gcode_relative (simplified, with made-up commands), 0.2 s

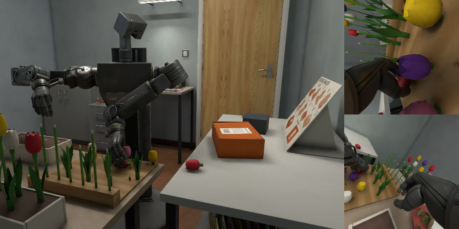R 440 -249 198, 19 24 -95, 93 27 26, 18, tips 13 24 104, 18 54 105, 3 55 106, -10 55 102, -23 57 92. L 532 35 28, 23 53 -81, -92 40 0, 30, tips 13 -18 104, 17 -62 106, 3 -61 105, -10 -56 102, -23 -57 92. Base. Camera 1402 179 413, -97 4 -23, 4 100 0

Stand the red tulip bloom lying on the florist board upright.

T2 G91 G1 X-0.4 Y0.2 Z1.2 A-0.3 B0.2 C-0.2 S15.4
